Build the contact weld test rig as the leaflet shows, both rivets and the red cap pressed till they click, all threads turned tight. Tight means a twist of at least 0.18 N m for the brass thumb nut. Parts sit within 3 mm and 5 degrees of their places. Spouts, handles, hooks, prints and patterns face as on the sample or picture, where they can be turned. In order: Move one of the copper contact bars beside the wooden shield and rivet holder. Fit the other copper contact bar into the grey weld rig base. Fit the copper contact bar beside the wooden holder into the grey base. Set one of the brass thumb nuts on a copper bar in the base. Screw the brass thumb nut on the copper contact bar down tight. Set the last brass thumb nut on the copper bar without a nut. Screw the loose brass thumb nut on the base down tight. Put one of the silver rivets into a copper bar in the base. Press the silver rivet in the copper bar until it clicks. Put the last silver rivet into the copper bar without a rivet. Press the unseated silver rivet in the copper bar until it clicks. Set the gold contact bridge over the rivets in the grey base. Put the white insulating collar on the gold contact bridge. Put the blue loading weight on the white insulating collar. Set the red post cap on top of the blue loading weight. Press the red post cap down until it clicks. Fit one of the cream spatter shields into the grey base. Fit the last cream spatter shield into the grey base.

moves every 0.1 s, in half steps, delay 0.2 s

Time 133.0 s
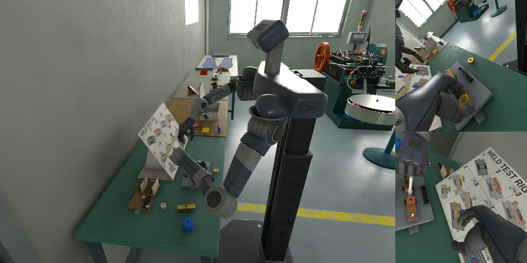C528 R480672542501600500415501448041t515519625i524575626m506574625r490540566l479539560e564602600 L490690474500600500471500404036t527479624i524425626m504430624r490460559l478459553e518642384

L501500499500396500500i500501500m501506501r500500502l500500502
L500498500500402500500t498494500i500503500m500502500r500500502l500501502
L500496500500432500500t499496500i500504500m500505500
L501498499499468501500t499496500i500504500m500505500
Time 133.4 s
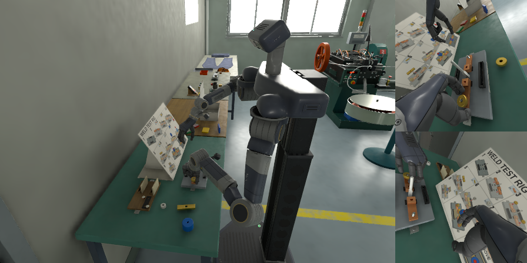C528 R480672542501600500415501448041t515519625i524575626m506574625r490540566l479539560e563602600 L491690474500600500547500412041t516481624i523425625m506424625r490460565l478460558e541654385

L501500499499490501500t500496500i500503500
Li500504500m500505500
L503502497t500496500m500505500
Lt500501500i500503500m500505500
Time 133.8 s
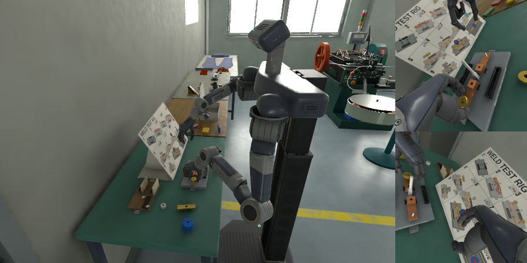C528 R480672542501600500415500448041t515519625i524575626m506574625r490540566l479539560e563602600 L490690474499600500573501431031t515476624i523430625m506429625r490460566l478461560e549659391

L503500497500504500500i500503500m500505500
L503500497499514499500i500503500m500502500
L504504499499550499500i500503501m500500499
L504504499499586499500i500504500m500500499
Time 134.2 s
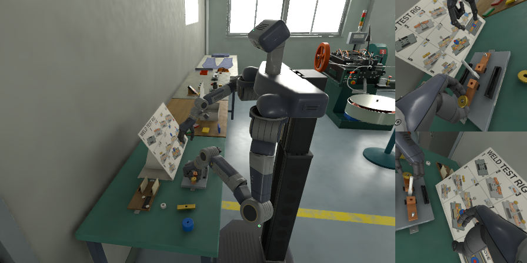C528 R480672542501600500415500448041t515519625i524575626m506574625r490540566l479539560e563602600 L491690474500600500572501431026t515475624i523434625m506434626r490460566l478461560e549658391

L503500497501604499500t500498500i500499500m500501500
L501498499501610499500t501483496i499507498m500508498r500500499l501499499e387432473
L503498500501610499500t503469489i498514495m500515494r500500497l501500497
L506496500501602499500t503465485i498518493m500517492r500500498l501500498
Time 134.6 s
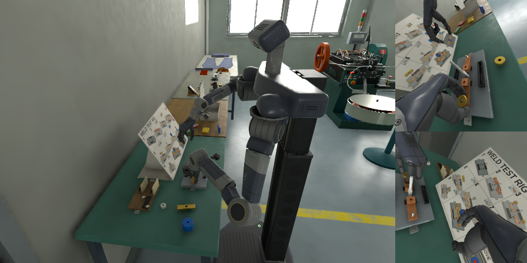C528 R480672542501600500415501448041t515519625i524575626m506574625r490540566l479539560e563602600 L491691474500600499525499403026t515475624i524435626m506434625r490460566l478461560e533649382

L507494501503564500500t500476491i498512496m500509496
Lt495495498i499500499m500496500r500500501l500500501
L511494500501500499500t492508501i500492500m500487502r500500502l500500502
L511496500501490499500t492511501i501491500m501486502
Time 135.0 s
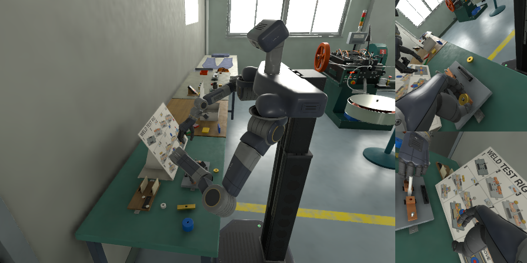C528 R480672542501600500415501448041t515519625i524575626m506574625r490540566l479539560e564602600 L489691474499600499460499408018t523471624i524435625m506440624r490460564l479461557e514640385

L506496500501482499500t493511500m501488501
L501500499500472500500t497506500m500496500
L500502497499442501500t500501500
L503502497499410499500i500501500m500502500
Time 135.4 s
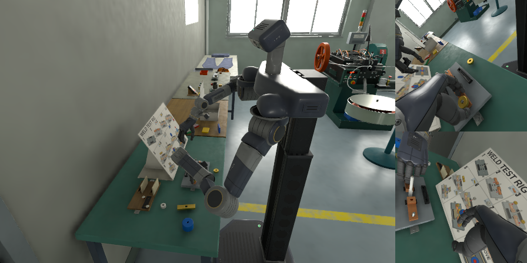C528 R480672542500600500415500448041t515519625i524575626m506574625r490540566l479539560e564602600 L491690474500600500466500406040t515480624i524426625m506425626r490460566l479461559e517641384

L504500499500398500500t501498500i500501500
L503498500501396501500
L501498501500394503500
L500498500499400501500t500496500i500504500m500504500
